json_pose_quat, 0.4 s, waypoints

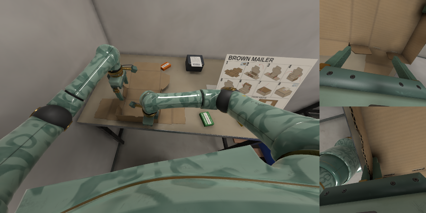R 382 10 798, 4 14 -99, 97 -25 1, 3. L 553 120 896, 1 1 -100, -97 23 -1, 110. Base. Camera 132 -12 1359, 51 -9 -85, -17 -98 0
{"right": {"position": [0.382, 0.010, 0.798], "rotation": [0.040, -0.788, -0.611, -0.059], "gripper": 0.003}, "left": {"position": [0.553, 0.120, 0.896], "rotation": [0.005, -0.620, 0.785, 0.000], "gripper": 0.110}, "base": [0.000, 0.000, 0.000]}

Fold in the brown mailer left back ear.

{"right": {"position": [0.382, 0.009, 0.792], "rotation": [0.042, -0.790, -0.609, -0.055], "gripper": 0.001}, "left": {"position": [0.582, 0.141, 0.851], "rotation": [0.002, -0.621, 0.784, 0.002]}}
